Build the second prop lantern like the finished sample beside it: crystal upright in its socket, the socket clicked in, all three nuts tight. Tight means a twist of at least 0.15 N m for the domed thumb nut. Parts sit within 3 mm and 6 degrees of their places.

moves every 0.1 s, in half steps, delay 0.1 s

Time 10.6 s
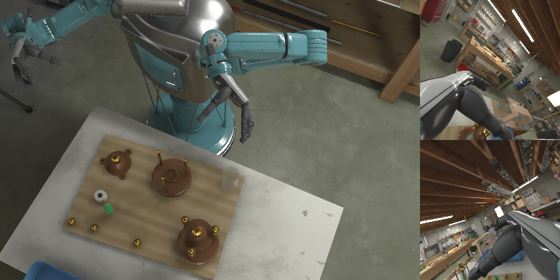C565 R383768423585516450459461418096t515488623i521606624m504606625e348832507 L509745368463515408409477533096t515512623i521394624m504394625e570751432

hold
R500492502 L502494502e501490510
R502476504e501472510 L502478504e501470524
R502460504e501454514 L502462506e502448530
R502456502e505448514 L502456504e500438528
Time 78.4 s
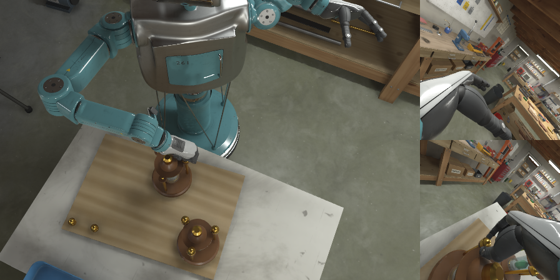C565 R482817377500600500598500481010t515529624i515566625m506543574e393774407 L602735428538515409411477460096t515512623i521394624m504394625e595736522

Rm500500497
R500500500500516500500m500500497
R500500500500552500500m500500497
R500500500500580500500m500500497
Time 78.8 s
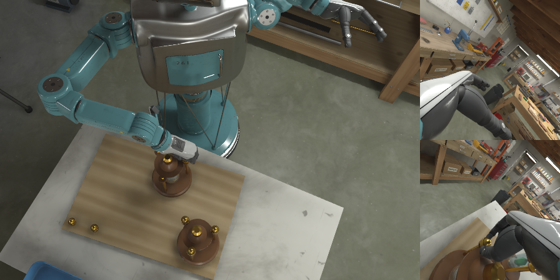C565 R482818377500600500596500472008t515530624i515564625m507544570e392773407 L602735428538515409411477460096t515512623i521394624m504394625e595736522

R500500500500590500500m500500497
R500500500500594500500e527486491
R500500498500600500500m500500497
R500500498500608500500
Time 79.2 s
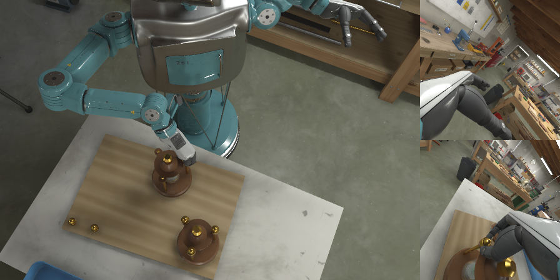C565 R482818377500600501550501414008t515531624i515564625m507544566e397767407 L602735428538515409411477460096t515512623i521394624m504394625e595736522

R500498498500612500500
R500500498498614500500m500501498e601464485
R498500498498616500500e608460492
R498500500500616502500e609454504
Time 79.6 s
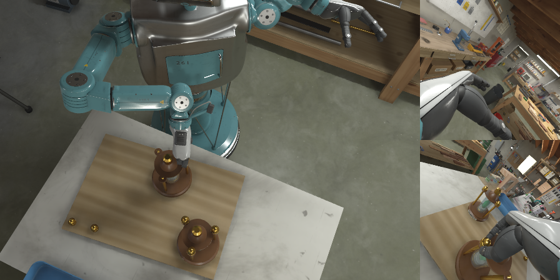C565 R482818377500600500480500402009t515530624i516564625m507544564e411762403 L602735428538515409411477460096t515512623i521394624m504394625e595736522

R498498498500590502500e588452514
R498498498500544500500
R498498498500512500500
hold
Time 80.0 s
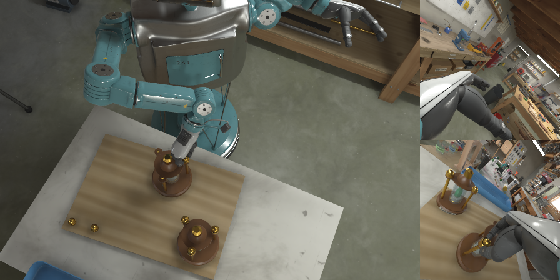C565 R482818377500600500434500425009t515529624i516563625m507545563e428754405 L602735428538515409411477460096t515512623i521394624m504394625e595736522

R500500500500500500500
hold
hold
Rt501507498i501495499
R500500498500496500500t499500500i500500501
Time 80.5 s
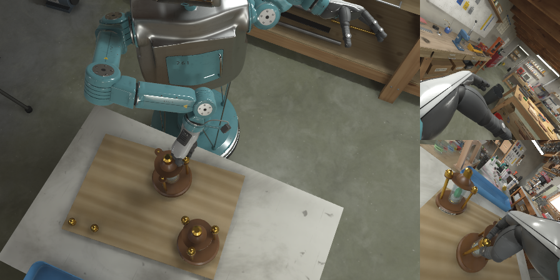C565 R482818377500600500434499425009t515530624i516563625m507545563e429754405 L602735428538515409411477460096t515512623i521394624m504394625e595736522

R500500498500490500500t500499500i500501500
R500500498502478500500t500499500i500502500
R500500498502444500500t500499500
R500500500502410498500e420502505
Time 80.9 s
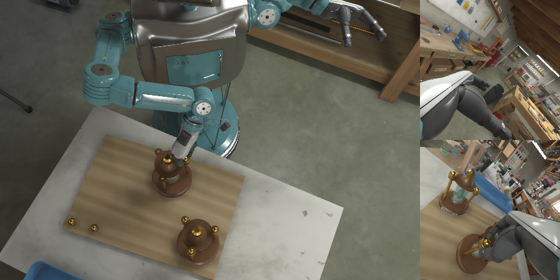C565 R482817376499600500440499420013t515527625i516565625m507545563e427754405 L602735428538515409411477460096t515512623i521394624m504394625e595736522

R498500500502394498500t500499500
R500500502500390498500e399518513
R502502502500388500500t500500499
R502500502500390500500t500499500m500499502
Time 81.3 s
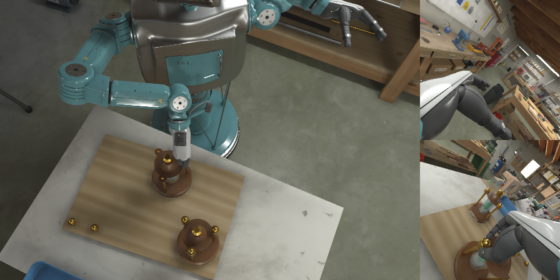C565 R483818376500600500517500401014t515526625i516566625m507545563e404758407 L602735428538515408411477460096t515512623i521394624m504394625e595736522

R500500500500396498500i500502500m500499506e431534516
R500498500502402496500m500498507
R500500500502408498500m500500506
R502500498500410498500m500500505e487552491
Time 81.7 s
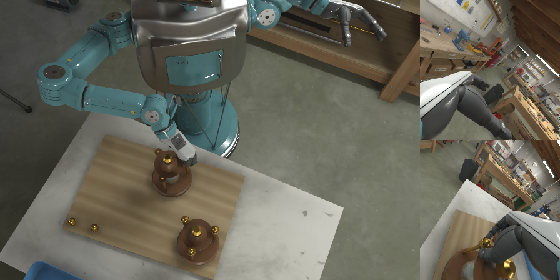C565 R483818377499600500579501439015t515525625i516568625m507543569e393765409 L602735428538515408411477460096t515512623i521394624m504394625e595736522

R502500498500420498500i499501500m500500502e500566484
R500500500500452498500m499500502
R500500502500482498500m499501502
hold
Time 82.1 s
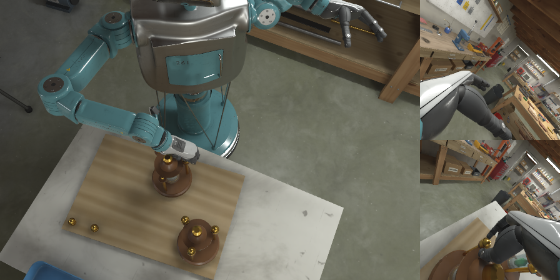C565 R483818376500600500598500480016t515525625i515569625m507543572e393774407 L602735428538515409411477460096t515512623i521394624m504394625e595736522

R500500500
Rt500504500i500497500m500500501
Rt500506500i500496500
Ri500496500
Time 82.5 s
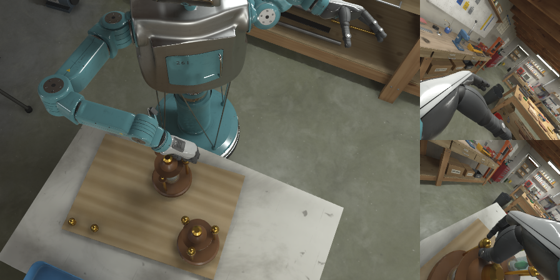C565 R483818377501600500598499481014t515527625i515568625m506544574e393774407 L602735428538515409411477460096t515512623i521394624m504394625e595736522

Rt500501500i500496500
Ri500496500
Rt500503499i500499500
Rt501509498i501495499m500500499
Rt501514496i502490497m500500497
R500500500500508500500t501515496i502488496
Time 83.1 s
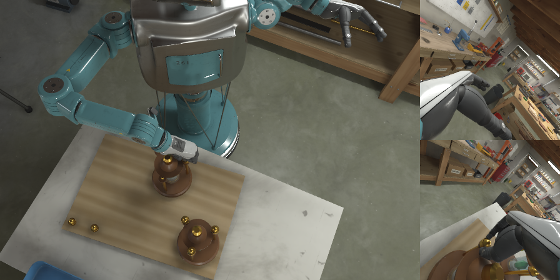C565 R483818377500600500598500481010t516529625i515565626m506543574e393774407 L602735428538515409411477460096t515512623i521394624m504394625e595736522

R500500500500540502500i502488496m500500497
R500500500500574502500t501514496m500500497
R500500500500590500500i501489497m500500497
R500500498500592498500m500500497e521486494
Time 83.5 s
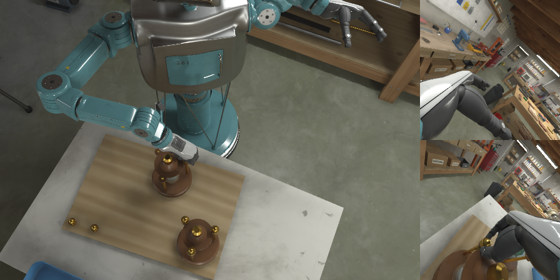C565 R483818377499600500585501447008t514530624i516564625m506544570e393768408 L602735428538515409411477460096t515512623i521394624m504394625e595736522

R500500498500596500500
R500500498500606500500t504513496m500500497
R500500498500612500500
R500500498500614500500t503514496m500500497e599466483
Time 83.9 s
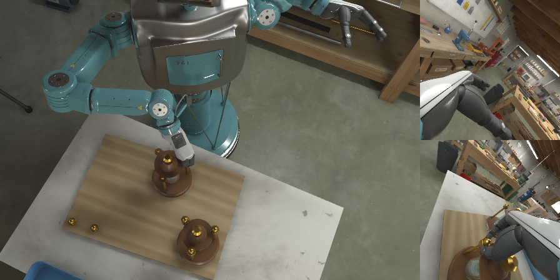C565 R483818377500600501538501407008t515530624i516564625m506544567e400766406 L602735428538515409411477460096t515512623i521394624m504394625e595736522

R500500498500614500500e605466488
R500500500498614502500e611458500
R498500500500602502500m500501498e595462507
R498498500500560500500
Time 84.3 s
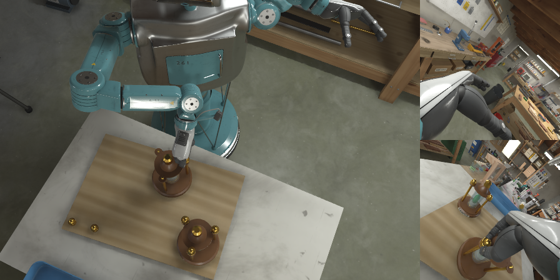C565 R483818377500600500448500414009t515530624i516563625m506544564e426757404 L602735428538515409411477460096t515512623i521394624m504394625e595736522

R498498498500520500500
hold
hold
Rt502513497i501491497
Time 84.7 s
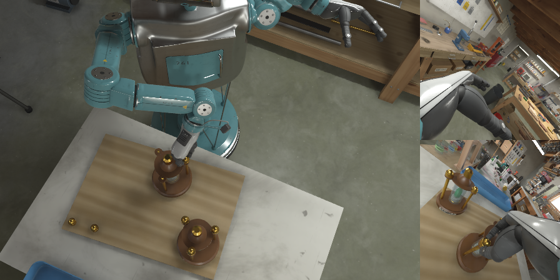C565 R482818376500600500434500425009t515530624i516563625m506545563e428756404 L602735428538515409411477460096t515512623i521394624m504394625e595736522

R498500500500498500500t501506499i500496499
R498500500500492500500t500499500i500501500
R498500500500478500500
R500500498502444500500t500499500i500502500e450494504
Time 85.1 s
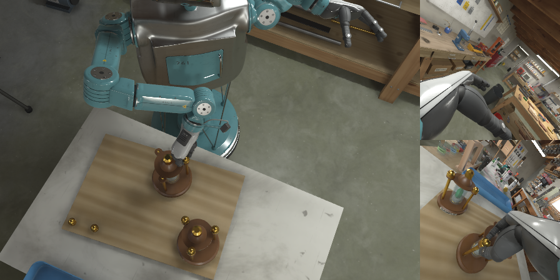C565 R482818376500600499438499422012t516528625i516564625m506545563e428756404 L602735428538515409411477460096t515512623i521394624m504394625e595736522

R500500498502410500500t499499500i500502500
R500500500500394500500t499498499i500503500e402510509
R500502502500390498500i500502500e399520513
R502500502502388498500m500499504
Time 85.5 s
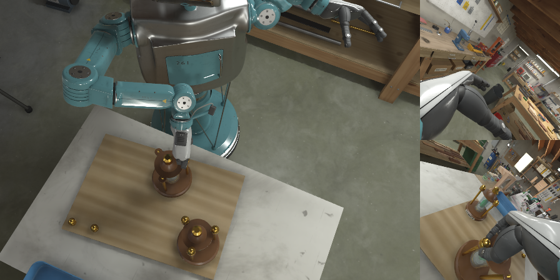C565 R482818376499600500497500400015t515526624i516567625m506545563e414757405 L602735428537515408411477460096t515512623i521394624m504394625e595736522

R500498502502388498500t500499500i500501500m500498507e410532520
R500500500500396498500m500498507
R502500500500402498500m500500506
R502500500500408498500i499501500m500501504
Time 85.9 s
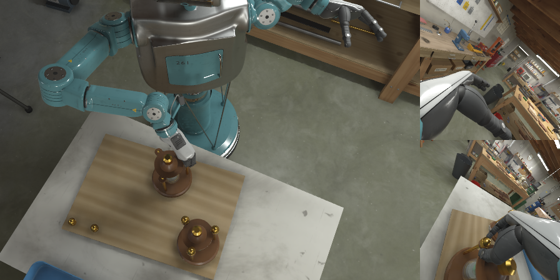C565 R482818377499600500574501433016t515524624i516568625m506542570e394765409 L602735428538515409411477460096t515512623i521394624m504394625e595736522

R502498498500410498500m500501504
R500498500500420498500e501550488
R500500500500450498500
hold
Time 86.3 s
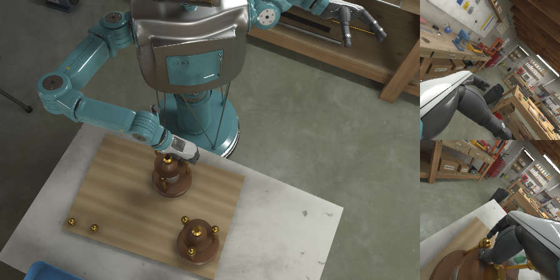C565 R483817377500600500597500478017t515524624i515569625m506543574e392772408 L602735428538515409411477460096t515512623i521394624m504394625e595736522

hold
hold
Rt500502500i500497500
Rt500504500i500496500
Ri500495500
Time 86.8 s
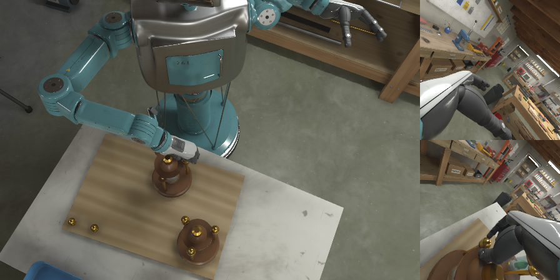C565 R483818376500600500598500481016t515525624i515569625m506543574e393774407 L602735428538515409411477460096t515512623i521394624m504394625e595736522

Rt499504500i500495500
Rt499503500i500495500
Rt500503500i500501500
R500500500i501496498
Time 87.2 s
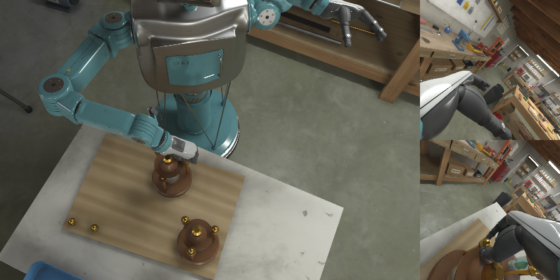C565 R483818376500600500598500481010t515529624i515565625m506544574e393774407 L602735428538515409411477460096t515512623i521394624m504394625e595736522

Rt501507498i502491497m500500497
Rt501512496i502486496
Rm500500497
R500500500500508500500m500500497
R500500500500540500500m500500497
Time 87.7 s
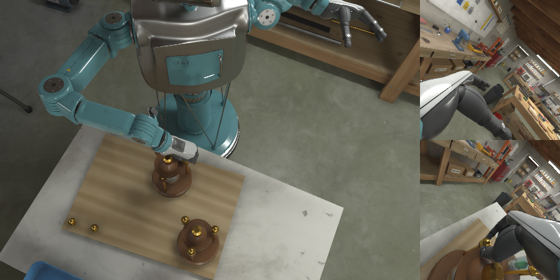C565 R483818376500600500598500479008t515530624i516563625m506544570e393774407 L602735428538515409411477460096t515512623i521394624m504394625e595736522

R498500500500574500500m500500497
R498500500500590500500m500500497
R498500500500594500500e521482494 Le500500502
R498500500500596500500t502511497m500500497
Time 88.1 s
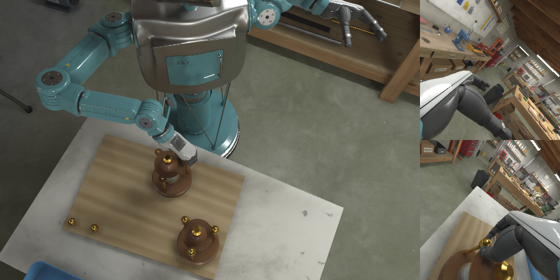C565 R483818376500600500569500428008t515530624i515563625m507544567e394768408 L602735428538515409411477460096t515512623i521394624m504394625e595736522

R498500498500604500500
R498500498500612500500m500500497
R500500500500614500500e600464481 Le500500502
R500500500500614502500
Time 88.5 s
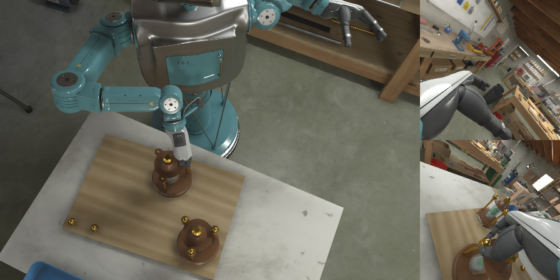C565 R482818376501600500507500400008t516530624i516563625m507544564e404764405 L602735428538515409411477460096t515512623i521394624m504394625e595736522

R498500500500614502500m500501499e608468496
R498500500498600502500e595462507
R498498500498558502500
R498498500500520500500
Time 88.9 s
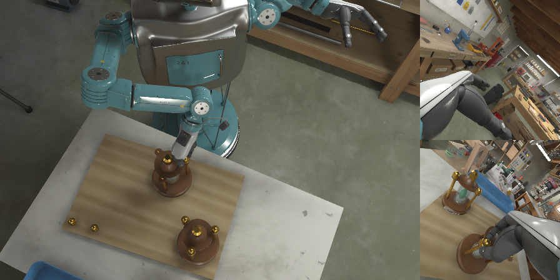C565 R482818376499600500436500424009t516529624i516562625m507545563e428756404 L603735428538515409411477460096t515512623i521394624m504394625e595735522

R498500500
hold
Rt500508498i501493498
Rt500502500i500498500
R500500498500496500500t500499500i500501500
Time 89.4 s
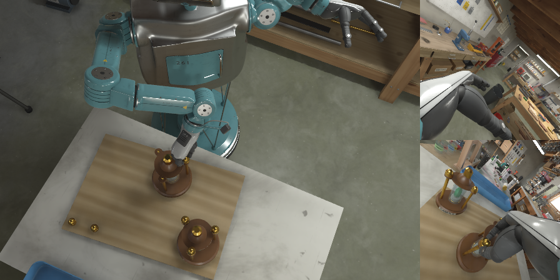C565 R482818376500600500434500425009t516529624i516562625m507545563e428756404 L602735428538515409411477460096t515512623i521394624m504394625e595736522

R500500500500490500500t500499500i500501500e494494503
R500500500500474500500t500498500i500502500e478490504
R500500498500438500500t500498500i500503500
R500500498500406498500
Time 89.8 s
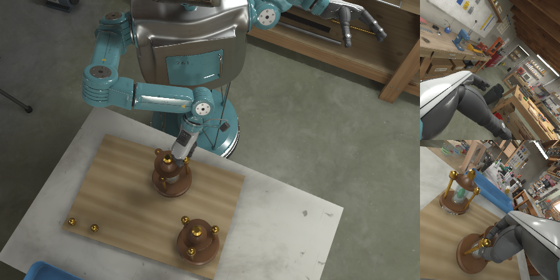C565 R482818376500600500446500416013t516526624i515565625m507545563e423755405 L602735428538515409411477460096t515512623i521394624m504394625e595736522

R500500500500392498500e398512509
R500500502500390500500
R500500502500390500500i500501500m500499503e403530517
R500500500500392498500t499500500m500499506
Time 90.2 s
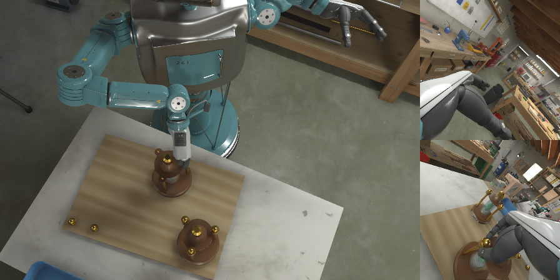C565 R482818376499600500511500401015t516525624i515567625m507545563e407758406 L602735428538515408411477460096t515512623i521394624m504394625e595736522

R500500500502398498500i500502500
R502498500502404498500m500500506e455534509
R502498498500408498500m500500505
R502498498500410498500m500500505
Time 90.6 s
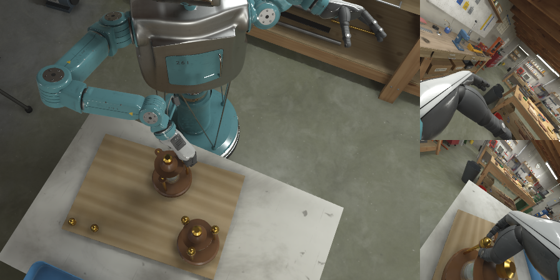C565 R483818377499600500581501442016t515525624i516569625m507543570e392767409 L602735428538515409411477460096t515512623i521394624m504394625e595735522

R500502500500426498500m500500502e504554485
R502500500500458498500m500500502
R500500500
R500498500500498500500
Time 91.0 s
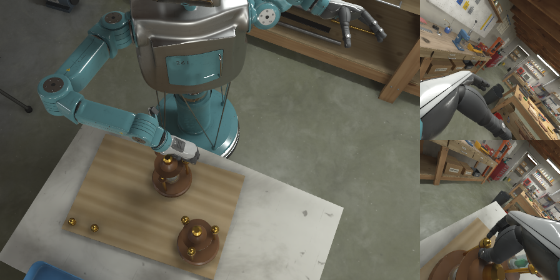C565 R483818376500600500598500480016t515525624i516569625m507543573e393774407 L602735428538515409411477460096t515512623i521394624m504394625e595736522

hold
hold
hold
Rt500502500
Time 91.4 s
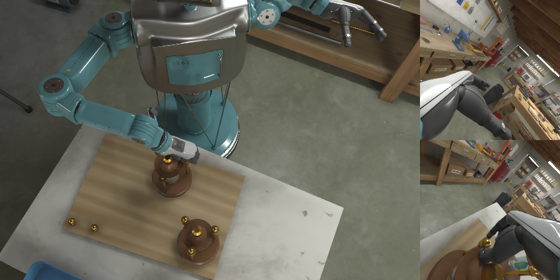C565 R483818376500600500598500481016t515525624i516569625m507543574e393774407 L602735428538515409411477460096t515512623i521394624m504394625e595736522

Rt500505500i500496500
hold
Rt500505500i500496500
Rt500499500i500496500
Rt500504499i500497499
Rt500509498i501492498m500500497
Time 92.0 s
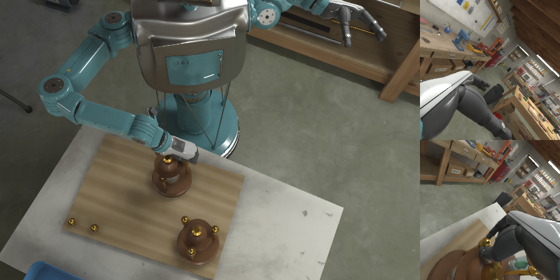C565 R483818376500600500598500481011t515528625i515565626m507543574e393774407 L602735428538515409411477460096t515512623i521394624m504394625e595736522

Rt501514496i502488496
R500500500500502500500m500500497
R500500500500530500500t501514496i501488496m500500497
R500500500500566500500i501488497m500500497
R500500500500586500500m500500497
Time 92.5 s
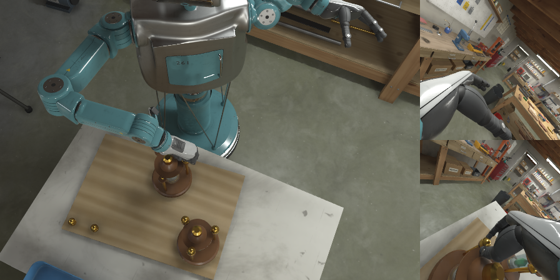C565 R483818376500600500596500473009t515530624i516564625m507543570e392773407 L602735428538515409411477460096t515512623i521394624m504394625e595736522

R500500500500592500500m500500497e518474498
R500500500500596500500
R500500498500604500500m500500497
R500500498500610500500
